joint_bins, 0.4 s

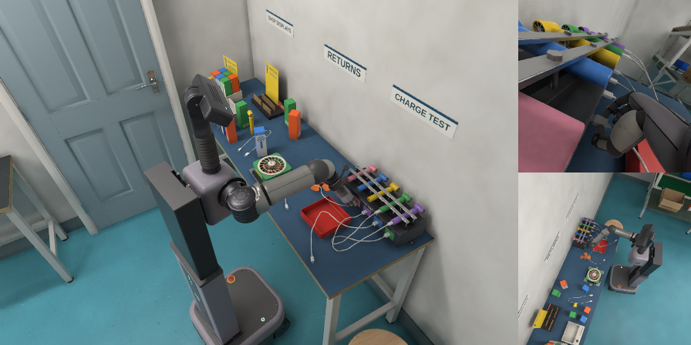R joints 99 15 35 73 80 74 -1, 581 -218 35, 43 -15 -89, -29 -96 2, 6, tips 13 26 91, 15 50 92, 6 38 53, -8 36 47. Torso joints 772. Base. Camera -311 -869 1260, 39 61 -69, 79 -60 -9

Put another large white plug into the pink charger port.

130 132 128 135 122 121 142 0 130 135 121 131 123 121 128 128 128 128 128 128 128 128 128 128
